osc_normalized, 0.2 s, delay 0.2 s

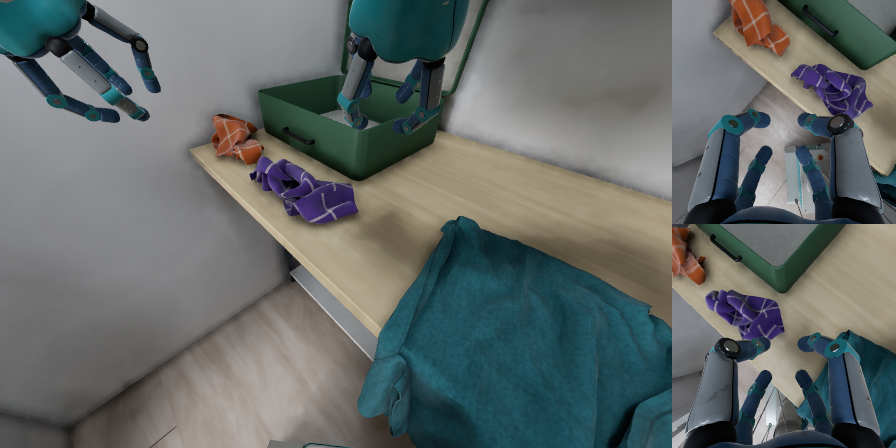R 443 -18 1009, 50 6 -87, -63 -66 -41, 44, tips 0 -29 123, 29 0 123, 0 28 123, -29 0 123. L 454 285 1007, 49 -10 -87, 58 -71 41, 44, tips 0 29 123, 29 0 123, 0 -29 123, -29 0 123. Base. Head 5 42. Camera 160 9 1088, 74 7 -67, 9 -100 0

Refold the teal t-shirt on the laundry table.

[0.000, 0.000, 0.000, 0.000, 0.000, 0.000, 0.31, 0.000, 0.000, 0.000, 0.000, 0.000, 0.000, 0.000, 0.000, 0.000, 0.000, 0.000, 0.000, 0.002, -0.001, 0.000, 0.000, 0.000, 0.000, 0.30, 0.000, 0.000, 0.000, 0.000, 0.000, 0.000, 0.000, 0.000, 0.000, 0.000, 0.000, 0.000, 0.030, 0.025, -0.161, 0.000, 0.000]
